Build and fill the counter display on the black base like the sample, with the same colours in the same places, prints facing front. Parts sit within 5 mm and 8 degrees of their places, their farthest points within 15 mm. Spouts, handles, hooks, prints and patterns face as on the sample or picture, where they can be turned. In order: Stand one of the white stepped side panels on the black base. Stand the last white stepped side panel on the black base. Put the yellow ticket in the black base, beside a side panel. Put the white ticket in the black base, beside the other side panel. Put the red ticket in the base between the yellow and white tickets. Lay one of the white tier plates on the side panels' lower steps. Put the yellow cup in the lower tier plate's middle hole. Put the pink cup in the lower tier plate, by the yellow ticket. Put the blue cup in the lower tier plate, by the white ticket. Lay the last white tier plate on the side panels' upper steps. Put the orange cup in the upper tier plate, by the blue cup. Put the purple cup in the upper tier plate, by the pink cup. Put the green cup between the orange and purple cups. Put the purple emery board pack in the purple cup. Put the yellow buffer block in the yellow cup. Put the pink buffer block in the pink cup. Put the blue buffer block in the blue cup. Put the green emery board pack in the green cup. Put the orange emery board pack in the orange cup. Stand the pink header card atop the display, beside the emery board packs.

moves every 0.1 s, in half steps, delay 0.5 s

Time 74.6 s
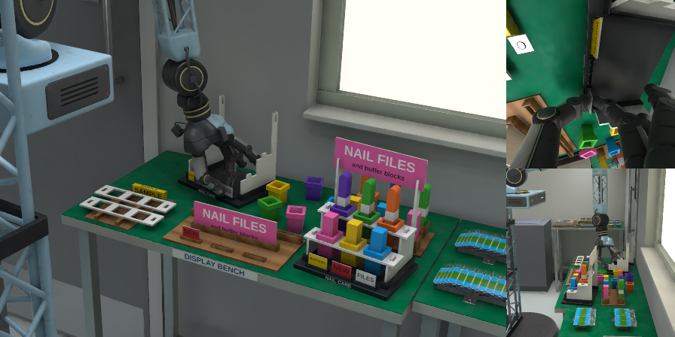C524 R487693666531595502564478574003t500485676i530600673m500512679r470601674e443514662

Ri500505496
Rr500502498
hold
hold
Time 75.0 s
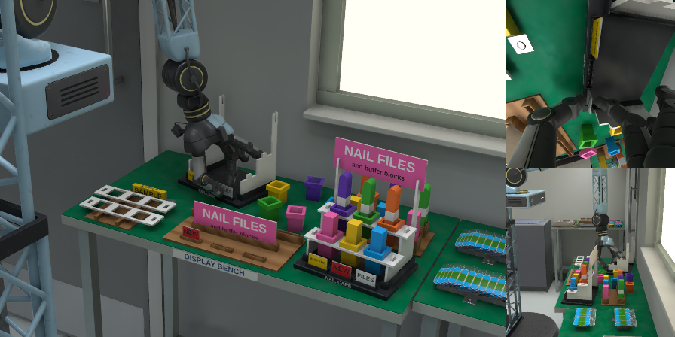C524 R487693666531595502564478574013t500481676i530620661m500517678r470621660e443514662

R500486500
R499466498
R491442491501498502500
R481428478502494504500
R466434454502490505500
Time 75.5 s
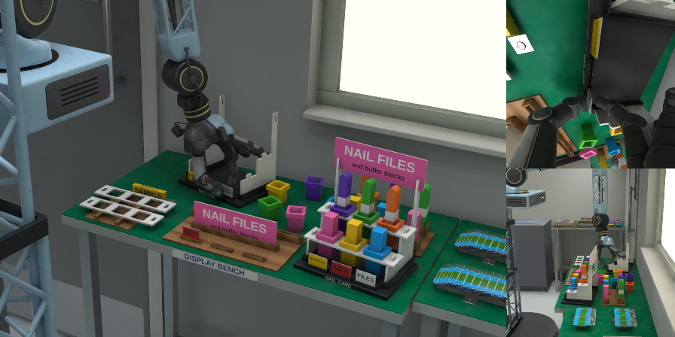C524 R487693666531595502564478574013t500481676i530624657m500517678r470624657e443514662

R451452430506488508500e564434433
R452470410507486510500e583452431
R465482399508484512500e584472438
R475492393508484512500e583488445
